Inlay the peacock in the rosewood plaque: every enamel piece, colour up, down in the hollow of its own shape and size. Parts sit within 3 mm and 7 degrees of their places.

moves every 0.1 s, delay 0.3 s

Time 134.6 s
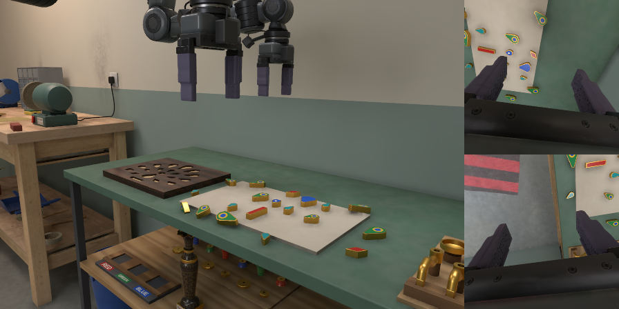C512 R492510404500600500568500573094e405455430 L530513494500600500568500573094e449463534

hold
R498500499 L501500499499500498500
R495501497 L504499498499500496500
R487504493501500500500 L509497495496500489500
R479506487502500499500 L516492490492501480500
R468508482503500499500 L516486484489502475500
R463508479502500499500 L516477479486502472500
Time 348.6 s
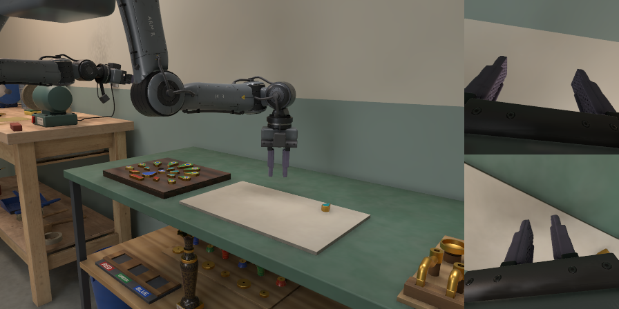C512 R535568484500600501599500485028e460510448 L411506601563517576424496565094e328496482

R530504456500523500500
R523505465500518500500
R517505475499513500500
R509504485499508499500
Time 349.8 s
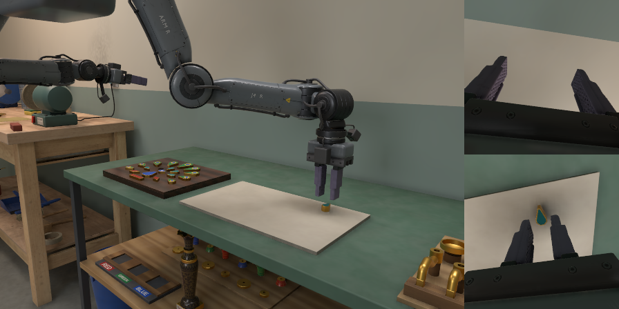C512 R558571452500600500573500431028e477506456 L411506601563517576424496565094e328496482

R500513500
R500510501500500499500
R500506500
R500503500
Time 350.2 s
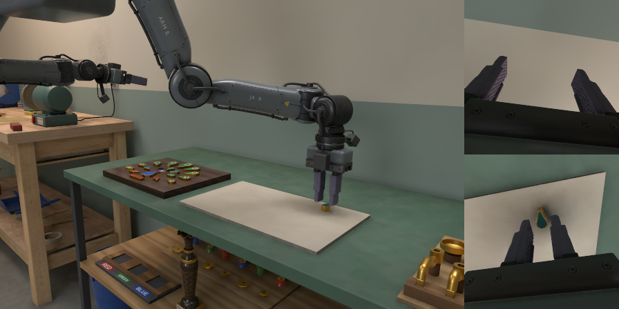C512 R558576452499600501573501432028e477505461 L411506601563517576424496564094e328496482

hold
hold
R500500500500500500472
hold
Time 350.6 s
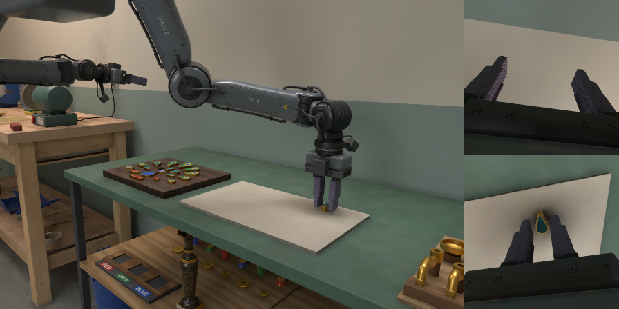C512 R558578452500600500573500432028e477505462 L411506601563517576424496564094e328496482

hold
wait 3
R500499500
R500493500
R500487500500499500500
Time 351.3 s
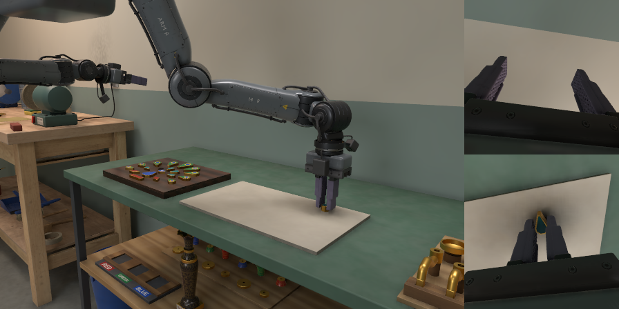C512 R558578452500600500573500432017e477505462 L411506601563517576424496565094e328496482

R498483503500496500500
R494481510500491500500
R484485525500478500500
R473490538500466501500
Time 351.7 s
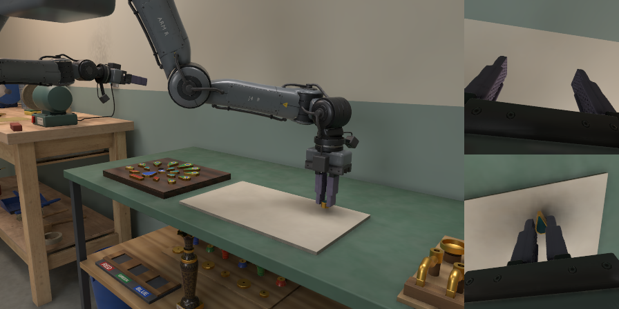C512 R558575452501600500574500432017e476506460 L411506601563517576424496565094e328496482

R465495546500459501500
R462499549500455500500
R459500550500453500500
R457500548501453501500
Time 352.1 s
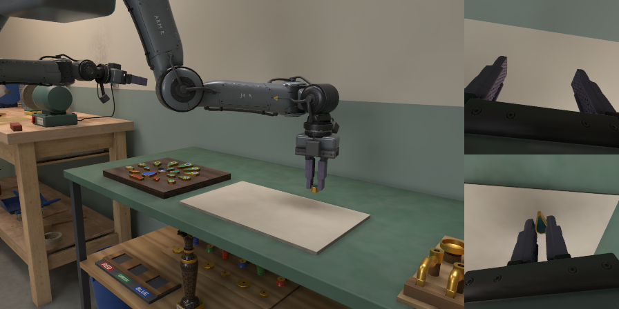C512 R551568463500600500591499459017e470508452 L411506601563517576424496565094e328496482

R456501545501453501500
R455500544500453500500
R453500543500453500500
R452500540501453501500
